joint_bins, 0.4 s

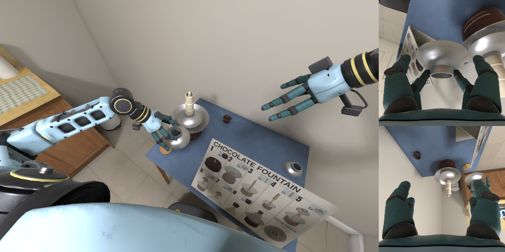R joints 75 60 -47 115 99 -88 -96, 465 -167 1209, 27 46 -84, -87 50 0, 112, tips 18 -66 131, 19 66 131, -19 66 131, -19 -66 131. L joints 17 72 -25 132 87 -65 -118, 388 169 1019, 17 -54 -83, 95 30 0, 112, tips 18 66 131, 19 -66 131, -19 -31 136, -19 31 136. Torso joints 773. Base. Camera 124 19 1464, 57 15 -80, 26 -97 0

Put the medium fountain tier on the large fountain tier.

128 128 128 128 128 128 128 255 128 128 128 128 128 128 128 128 128 128 128 128 205 79 110 88 113 74 168 255 128 128 128 128 128 128 128 128 128 128 128 128 128 128 128 128
